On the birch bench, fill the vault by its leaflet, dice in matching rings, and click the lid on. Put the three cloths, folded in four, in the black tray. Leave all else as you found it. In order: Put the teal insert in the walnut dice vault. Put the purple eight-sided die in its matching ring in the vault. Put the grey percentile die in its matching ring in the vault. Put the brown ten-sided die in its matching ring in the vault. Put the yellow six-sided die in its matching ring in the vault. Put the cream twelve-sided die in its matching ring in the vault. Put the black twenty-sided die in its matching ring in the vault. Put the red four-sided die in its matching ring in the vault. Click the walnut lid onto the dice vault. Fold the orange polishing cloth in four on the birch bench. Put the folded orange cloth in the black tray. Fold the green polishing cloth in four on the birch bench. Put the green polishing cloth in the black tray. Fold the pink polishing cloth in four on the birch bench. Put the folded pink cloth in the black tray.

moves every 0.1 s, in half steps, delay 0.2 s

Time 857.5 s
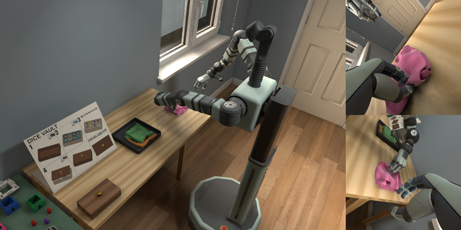C538 R569767669486599495407485467027t513520604i520559605m505559605r492534555e617665661 L523796639508599510436512424000t514468603i519455605m506455604r491464547e532718566

L503474498498498501500i499508497
L505466497
L505462497498498501500
L502464496498496501500t501486495
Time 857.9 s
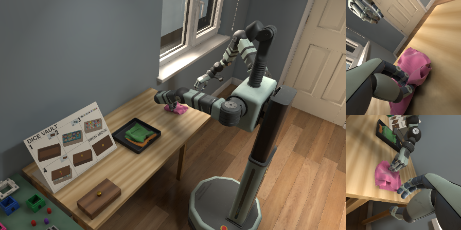C538 R569767669486599495407485467027t513520604i520559605m505559605r492534555e617665661 L523792639507599509436511424000t514468603i520455605m506455604r491464547e532714567

L499464496
L499464496498498501500
L501464494498496501500
L501464494498496501500m499507497
